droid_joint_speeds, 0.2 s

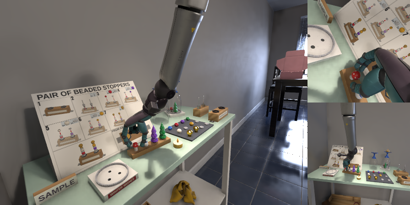R joints 23 70 5 84 89 25 -136, 617 -87 47, 4 2 -100, 86 50 4, 34, tips 15 23 124, 24 71 125, 6 72 125, -10 40 66, -21 39 60. Torso joints 888. Camera 230 244 321, 63 -74 -23, -77 -63 -7

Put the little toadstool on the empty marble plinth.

[0.00, 0.00, 0.00, 0.00, 0.00, 0.00, 0.00, 0.75, 0.000, 0.013, 0.000, 0.000, -0.010, 0.000, 0.000, -0.013, 0.000, 0.000, 0.000, 0.000, 0.000, 0.000, 0.000, 0.000]
